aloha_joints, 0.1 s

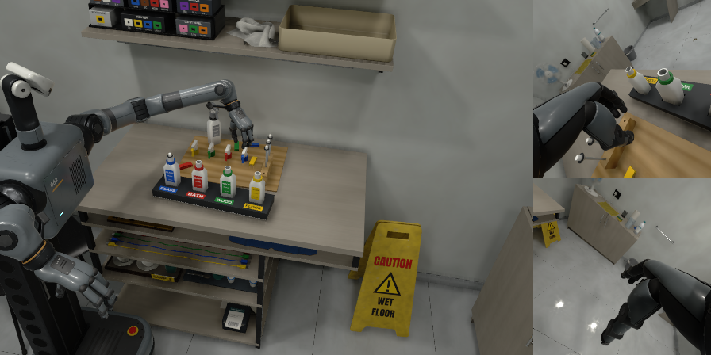R joints -32 78 67 135 92 -89 28, 390 -409 1210, 0 0 -100, 100 0 0, 96, tips 17 -13 122, 29 106 123, 6 107 125, -18 107 121. L joints 13 73 8 80 95 -79 -42, 536 557 1022, 0 0 -100, -82 57 0, 36, tips 17 -20 124, 26 -73 125, 6 -73 125, -13 -40 66. Torso joints 678. Base. Camera 858 -987 2051, -11 79 -61, 99 16 4
[0.222, 1.276, 0.144, 1.399, 1.653, -1.379, -0.729, 0.38, 0.017, -0.020, 0.124, 0.026, -0.073, 0.125, 0.006, -0.073, 0.125, -0.013, -0.040, 0.066, -0.556, 1.365, 1.169, 2.356, 1.612, -1.547, 0.495, 1.00, 0.017, -0.013, 0.122, 0.029, 0.106, 0.123, 0.006, 0.107, 0.125, -0.018, 0.107, 0.121, 0.678, 0.000, 0.000, 0.000]

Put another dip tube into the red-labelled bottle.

[0.471, 1.224, -0.035, 1.193, 1.527, -1.325, -0.665, 0.38, 0.017, -0.020, 0.123, 0.026, -0.073, 0.124, 0.006, -0.073, 0.125, -0.013, -0.040, 0.066, -0.556, 1.365, 1.168, 2.355, 1.613, -1.547, 0.494, 1.00, 0.017, -0.013, 0.122, 0.029, 0.106, 0.124, 0.006, 0.107, 0.125, -0.018, 0.107, 0.121, 0.678, 0.000, 0.000, 0.000]
